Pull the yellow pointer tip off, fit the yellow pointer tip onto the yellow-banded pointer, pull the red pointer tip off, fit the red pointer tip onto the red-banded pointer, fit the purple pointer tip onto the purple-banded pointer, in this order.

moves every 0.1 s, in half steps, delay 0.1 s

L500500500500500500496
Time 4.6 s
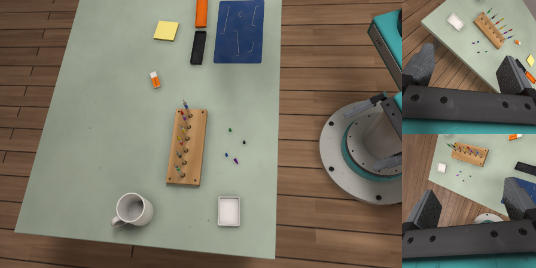C567 R497630400446570452461529587094 L550655303420557481459471586094

L488506505
L469518511498504498491
L448530517494506499500
L430542523492508499492
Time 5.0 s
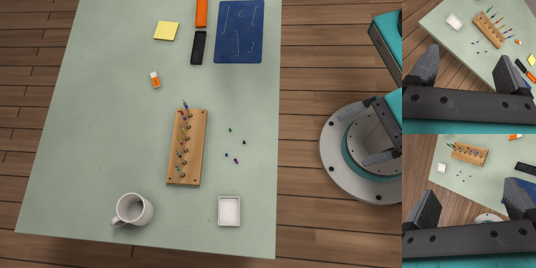C567 R497630400446570452461529587094 L546657305420557482460472587081

L418546528492508497500
L417548531492508497491
L415548531492510499500
L415548531492510499491
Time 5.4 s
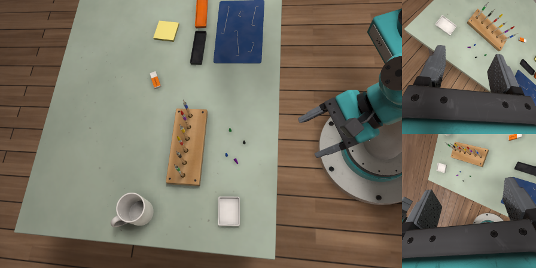C567 R497630400446570452461529587094 L528668311420558484466478591064

L415550531492508497500
L415548531492508497492
L415548531492510499500
L416548529490510499491
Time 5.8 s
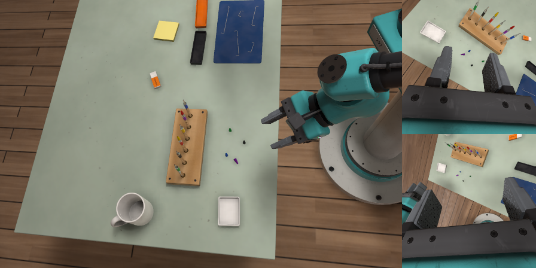C567 R497630400446570452461529587094 L509678318420558486472485595048

L414550529490510497500
L416548529492508499495
L415548531492508499500
L415548531492510497500
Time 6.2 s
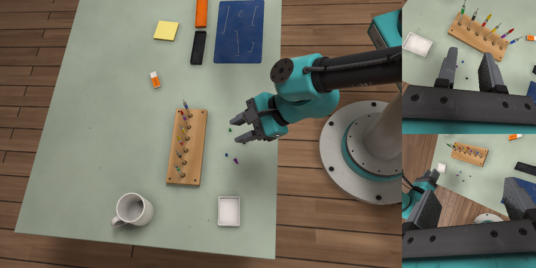C567 R497630400446570452461529587094 L491689325420559487478492597034

L414548529492510497500
L418546526492508499500
L434536523494508499500
L449528517496506498500
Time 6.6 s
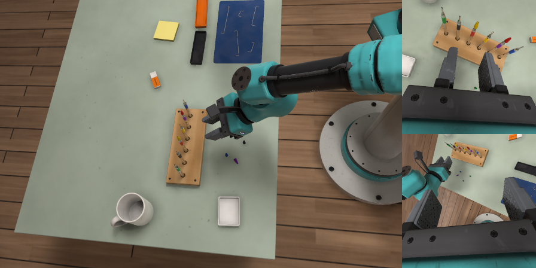C567 R497630400446570452461529587094 L473700331421560489485498599034

L471514509
L488506503
hold
L500500500
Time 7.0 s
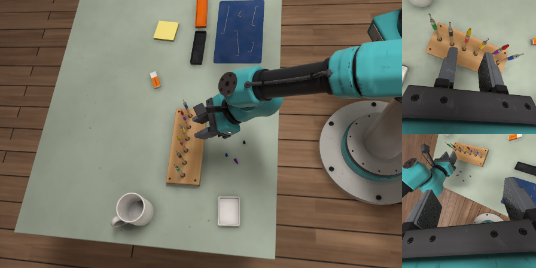C567 R497630400446570452461529587094 L467703333421560489486500599034

hold
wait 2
L486512497500500500488
L471526495
L461538492
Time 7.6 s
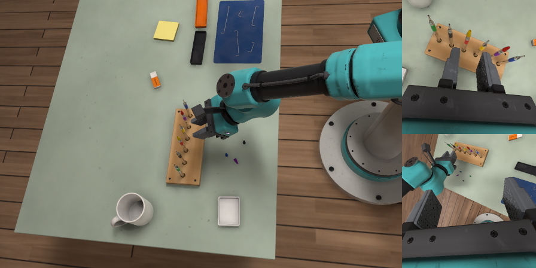C567 R497630400446570452461529587094 L465704333421560489487500599024

L457536490
L463532492
L469524495
L474520499
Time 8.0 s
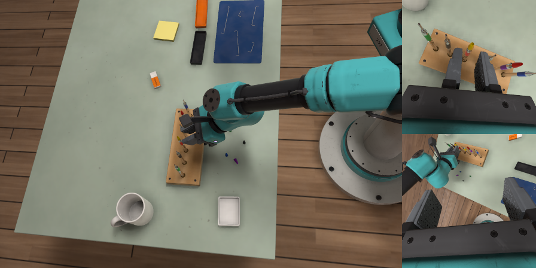C567 R497630400446570452461529587094 L457712331421560489486500599022

L478516498
L488508497
hold
hold
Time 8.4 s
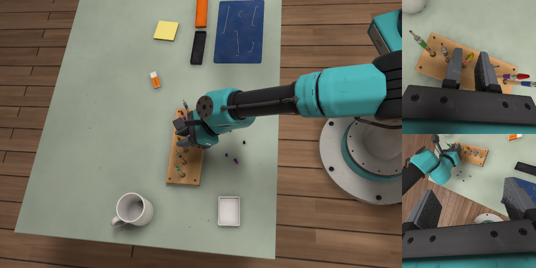C567 R497630400446570452461529587094 L453714331421560489486500599022

L500500500500502500478
hold
hold
hold
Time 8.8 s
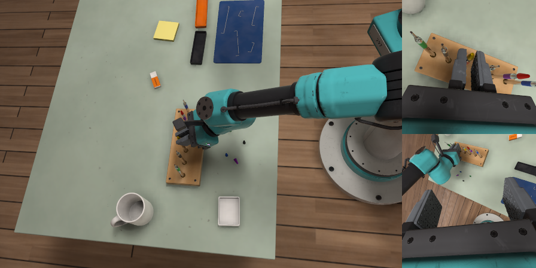C567 R497630400446570452461529587094 L453714331421560490487500599009

L500500500
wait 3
L500496500
L500492500
L500486500
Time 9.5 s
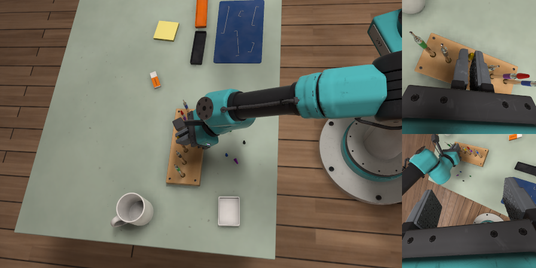C567 R497630400446570452461529587094 L453714331421560490487500599008

L500480500
L500476500
L500482500
L500490500
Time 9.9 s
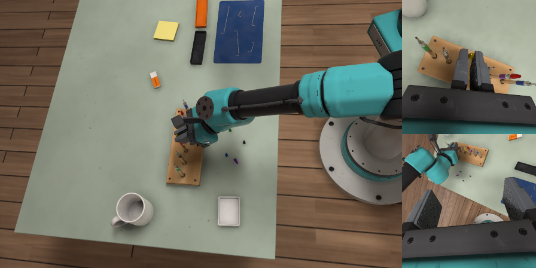C567 R497630400446570452461529587094 L453710331420560490487500599008

hold
hold
hold
L501496512
L503492526
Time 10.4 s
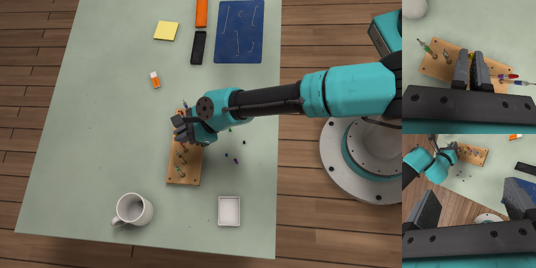C567 R497630400446570452461529587094 L453709331421560490487500599008

L504492540
L504500544
L503510532
L501518514
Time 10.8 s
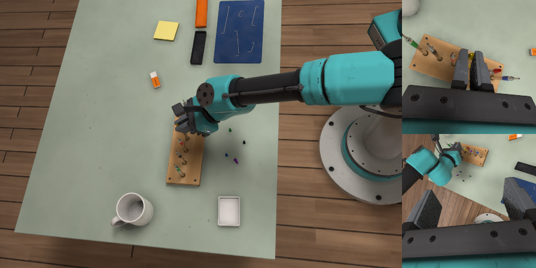C567 R497630400446570452461529587094 L454708338421560490487500599008

hold
L500504502
hold
hold
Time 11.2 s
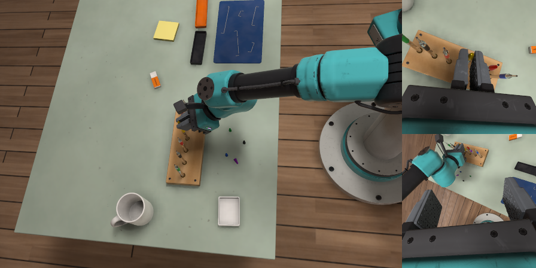C567 R497630400446570452461529587094 L454711340421560490487500599008

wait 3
L498502500
L498506500
L500508500
L500508500
L500508500
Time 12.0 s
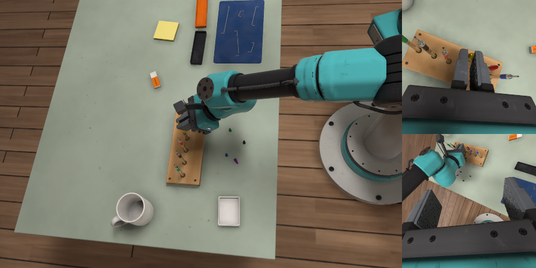C567 R497630400446570452461529587094 L454712340421560490487500599008

L500506500
hold
hold
L500504500
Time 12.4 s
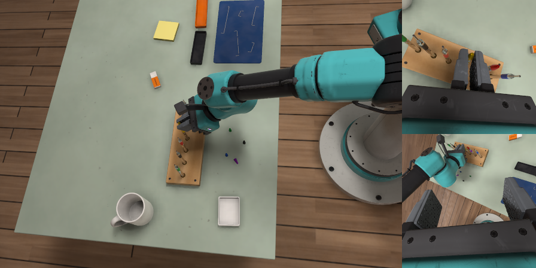C567 R497630400446570452461529587094 L454713340420560490487500599008

hold
L500504500
L500510500
L500518500
L500520500
L500522500
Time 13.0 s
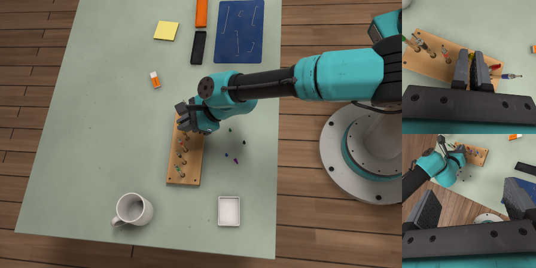C567 R497630400446570452461529587094 L454713340420559490487500599008

hold
hold
hold
L500506500
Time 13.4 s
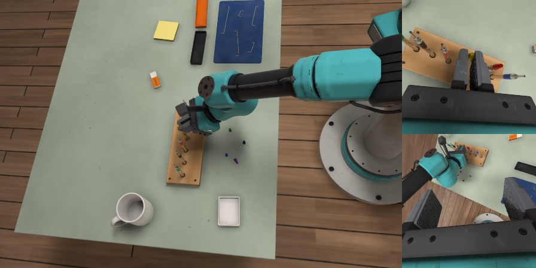C567 R497630400446570452461529587094 L454715340420559490487500599008

L500500500
L500498500
hold
hold
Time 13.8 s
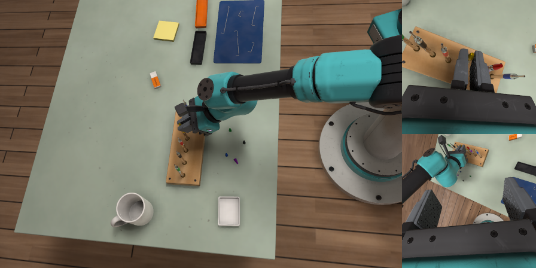C567 R497630400446570452461529587094 L454715340421560490487500599008

L500498500500500500514
hold
hold
hold
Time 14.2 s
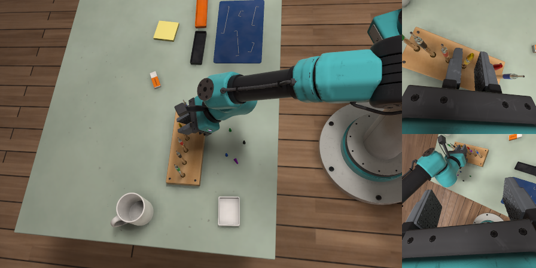C567 R497630400446570452461529587094 L454714340421560490487500599022

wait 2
L516488502
L533476509
L536474533
L525486552
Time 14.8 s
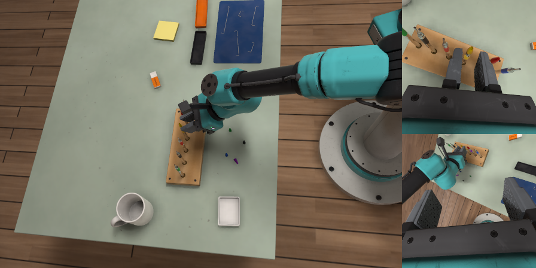C567 R497630400446570452461529587094 L457712341421560490487500599022

L507498546
L491508525
L489510511
hold
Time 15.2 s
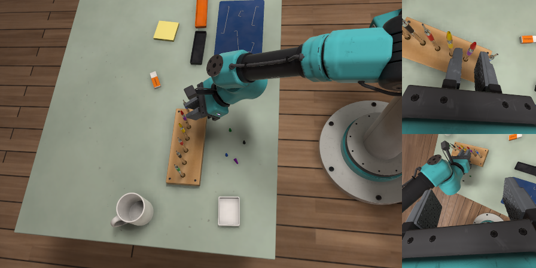C567 R497630400446570452461529587094 L460711349421560490487500599022

hold
hold
L492506499
L482514498
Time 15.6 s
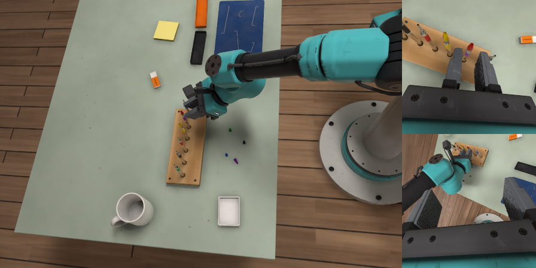C567 R497630400446570452461529587094 L459711350421560490487500599022

L480516498
L482512498
L488508499
hold
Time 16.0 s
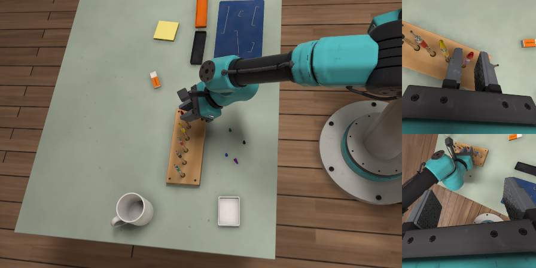C567 R497630400446570452461529587094 L455715350421560490487500599022

hold
L500500500500500502478
hold
hold
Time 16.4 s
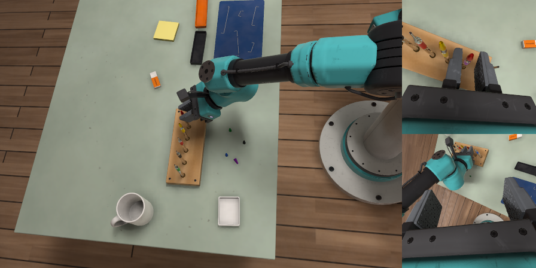C567 R497630400446570452461529587094 L455714350420559490487499599018

hold
hold
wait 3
L500496500
L500492500
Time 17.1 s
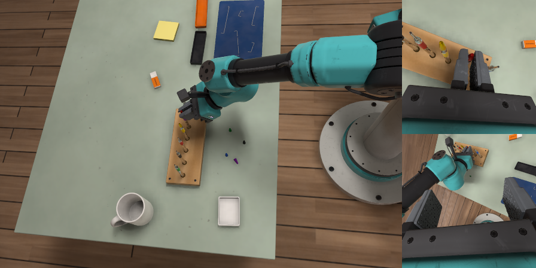C567 R497630400446570452461529587094 L455714349420559490487500599008

L500486502
L500480502
L500476502
L500480500500500500500
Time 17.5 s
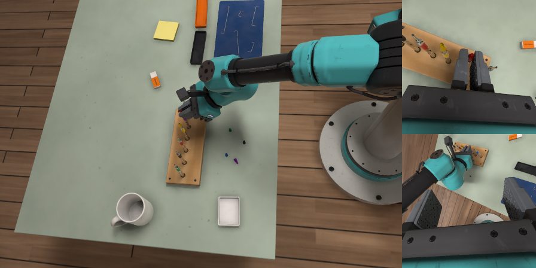C567 R497630400446570452461529587094 L455712349420560490487500599008

L500490500
hold
hold
hold
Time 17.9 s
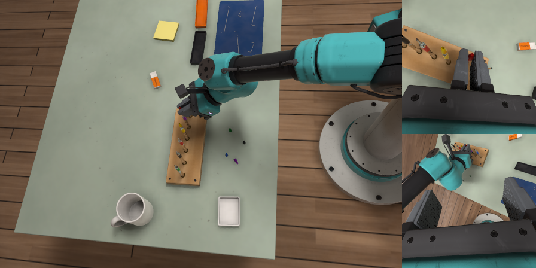C567 R497630400446570452461529587094 L455709350420560490487500599008

L499486488
L497472470
L494478442
L492494420
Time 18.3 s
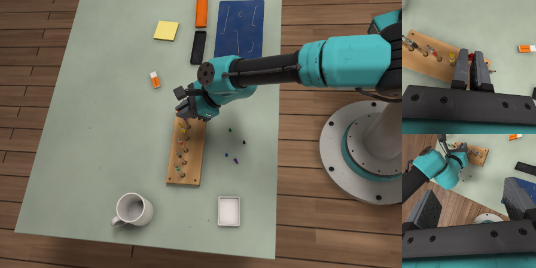C567 R497630400446570452461529587094 L454706345420559490487500599008

L492508422
L496516442
L497522470
L499522492
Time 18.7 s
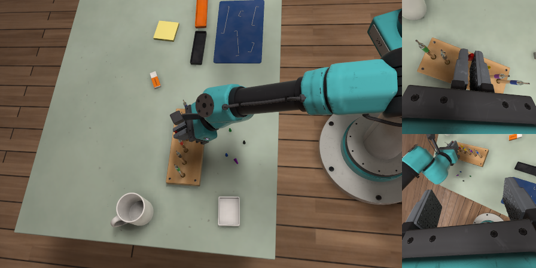C567 R497630400446570452461529587094 L453708331420560490487500599008

L500516500
hold
hold
L500500500
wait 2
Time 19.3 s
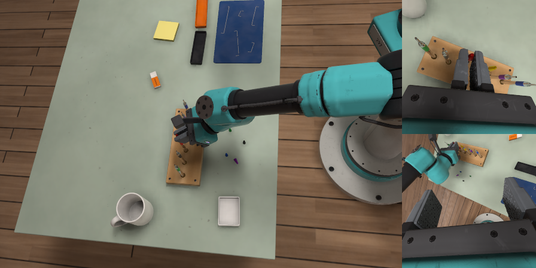C567 R497630400446570452461529587094 L453711331420560490487500599008

hold
L500504500
L500506498
L500508498
L500508500
L500508502
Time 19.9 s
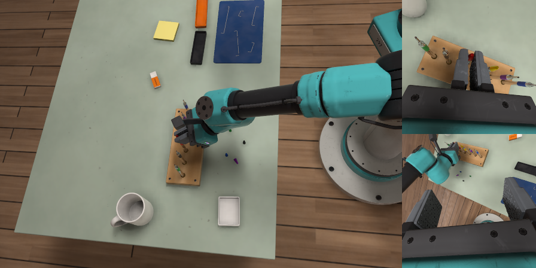C567 R497630400446570452461529587094 L453712330420560490487500599008

L500506500
L500506500
hold
hold
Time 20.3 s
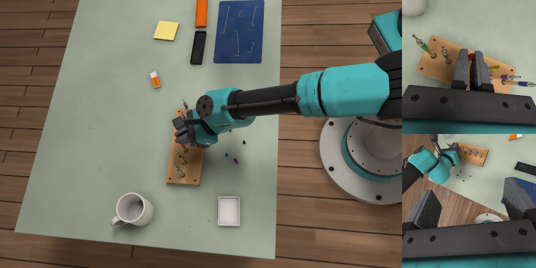C567 R497630400446570452461529587094 L453713331420559490487500599008

hold
L500510500
L500518500
L500520500
L500520500
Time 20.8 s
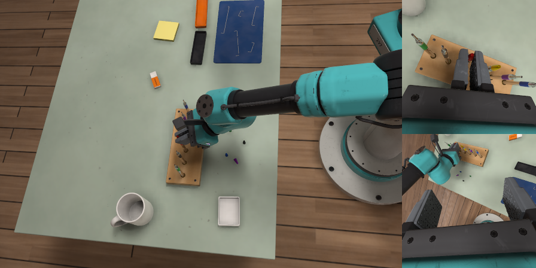C567 R497630400446570452461529587094 L453714331420559490487499599008

L500514500500500498500
hold
hold
L500506500
L500500500
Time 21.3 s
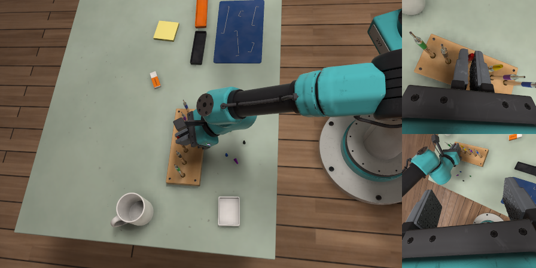C567 R497630400446570452461529587094 L453715331420559490487500599008

L500498500
hold
hold
hold
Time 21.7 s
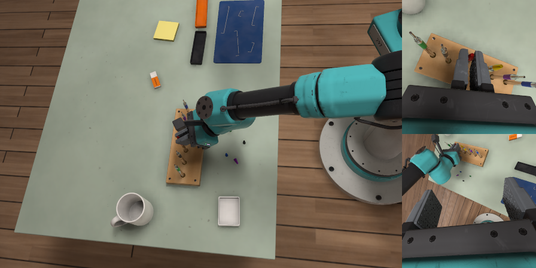C567 R497630400446570452461529587094 L453715331421560490487500599008

L500498500500500500514
hold
hold
hold
hold
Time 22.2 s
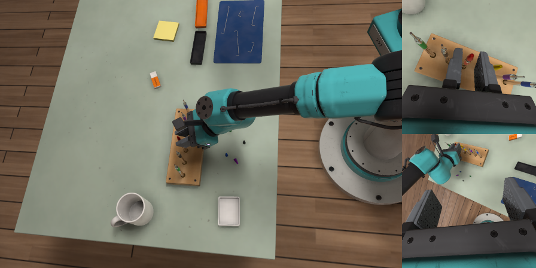C567 R497630400446570452461529587094 L453714331421560490487500599022

hold
L502488500508488497500
L502474498515472492500
L504460496521458488500
L506454495527448485503
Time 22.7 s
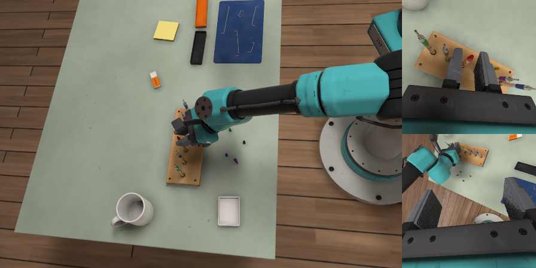C567 R497630400446570452461529587094 L453711330423562485477495597022

L512452495531444485500
L517454494533442485500
L527458491533442485500
L539466488531442485500
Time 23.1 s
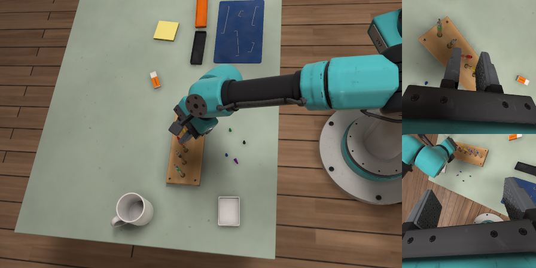C567 R497630400446570452461529587094 L456701329441575472438480576025

L551478485531440485500
L557492484531442485500
L559500484530442483500
L561502484530442483503
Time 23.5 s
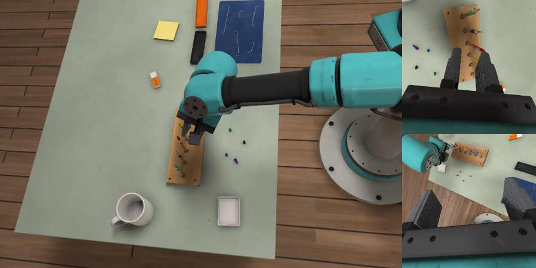C567 R497630400446570452461529587094 L466696326463588470410475536025

L561504484531442485500
L561510484533442485500
L555518488532442483500
L549532487530444483500
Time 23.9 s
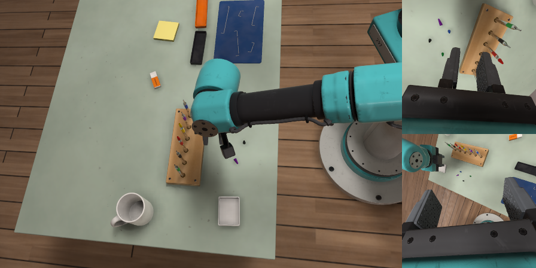C567 R497630400446570452461529587094 L479697323485597482402483488028

L541556490525454487500
L533580491519464490503
L520596496512480495500
L506600499
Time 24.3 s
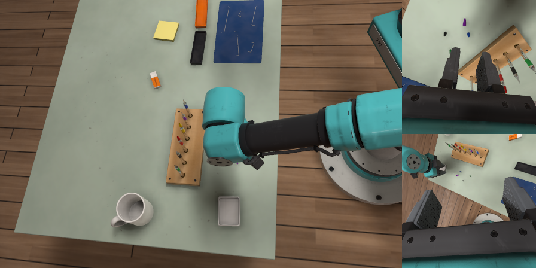C567 R497630400446570452461529587094 L488708321499600498412499453031

L502598500
L500592500
L500572498
L500550500
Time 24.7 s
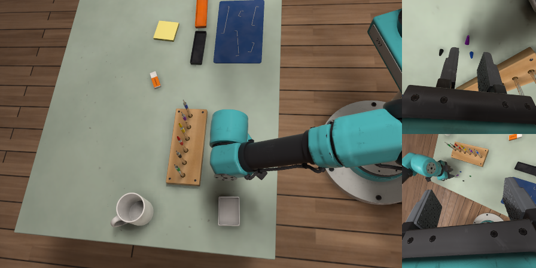C567 R497630400446570452461529587094 L489730321500600500413500451031

L502526500
hold
L500500500
hold
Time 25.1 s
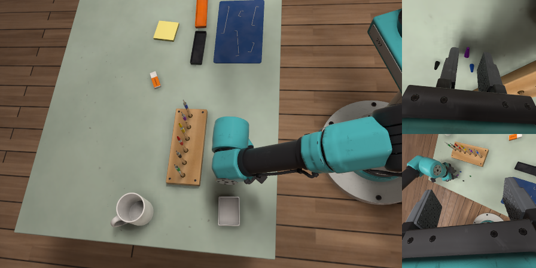C567 R497630400446570452461529587094 L489737321500600500413500451031

hold
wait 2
L502516500500500498487
L502532500
L502534500500500500500
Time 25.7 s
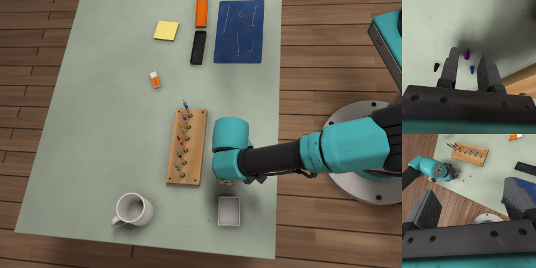C567 R497630400446570452461529587094 L489739321500600500413500451026

L502526500
hold
L500504500
hold
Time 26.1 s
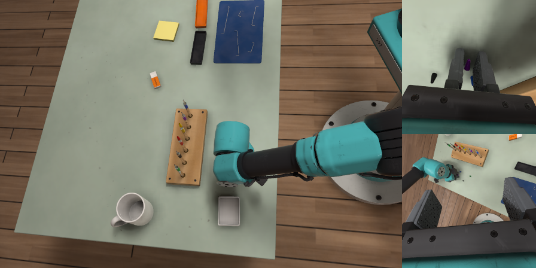C567 R497630400446570452461529587094 L490744321500600500413500451018

L500500500500500500482
hold
hold
hold
hold
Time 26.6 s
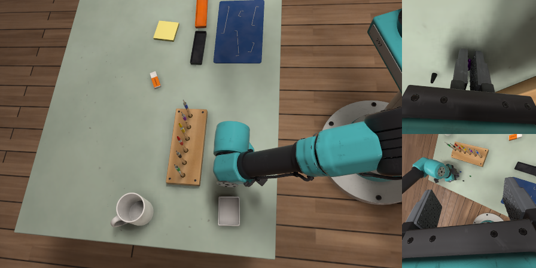C567 R497630400446570452461529587094 L490744321500600500413500451008

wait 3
L498488500
L498474500
L500470500
L502476500
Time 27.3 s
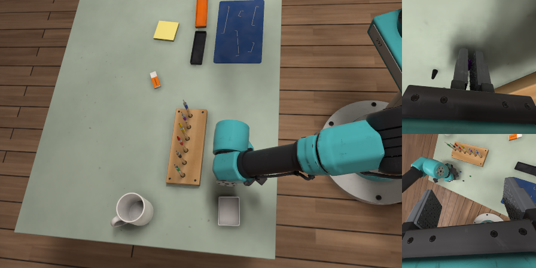C567 R497630400446570452461529587094 L489741321500600500413500451008

L500486500
hold
L500500500
hold
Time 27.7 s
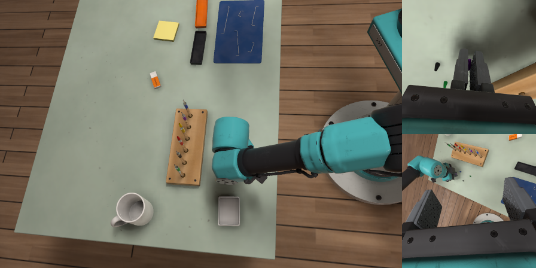C567 R497630400446570452461529587094 L489737321500600500413500451008

L500496500
L500476500
L500452500498502502500
L498430498489510507500
L495422494475520515500
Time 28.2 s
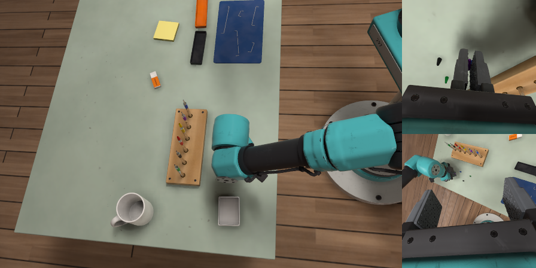C567 R497630400446570452461529587094 L490732321499600499413499451008

L493430493464532522500
L493444493454540527500
L491452495451542531500
L488454497451542531500
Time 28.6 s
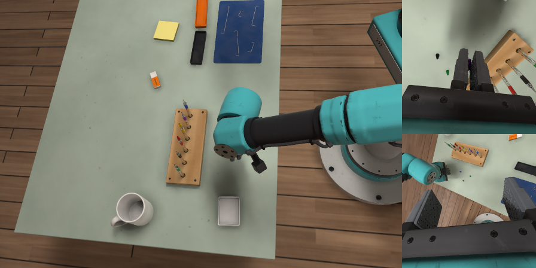C567 R497630400446570452461529587094 L488717319481596477406476475008

L486456499451542529500
L483458506451542531500
L477460512451542531500
L474464519451542529500
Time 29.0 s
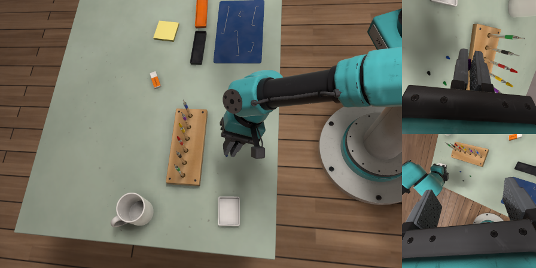C567 R497630400446570452461529587094 L485708319450575457414452518008

L470472523451542531500
L467482528451542531500
L465488532451542531500
L465492534451542531500
